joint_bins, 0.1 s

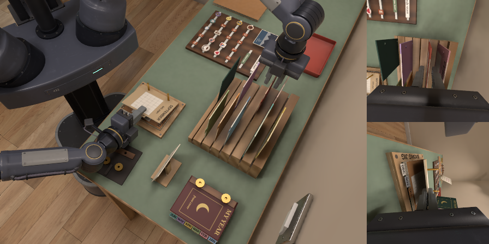R joints 33 97 47 94 -17 40 -18, 344 114 856, -39 88 -26, -11 24 97, 2. L joints 22 44 -3 64 -17 68 -84, 541 447 977, -4 -2 -100, 91 41 -5, 18. Torso joints 583. Base. Camera 827 -42 1654, -41 26 -87, 56 83 -1

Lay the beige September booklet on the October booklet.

128 128 128 128 128 128 128 65 128 128 128 128 128 128 128 0 128 128 128 128
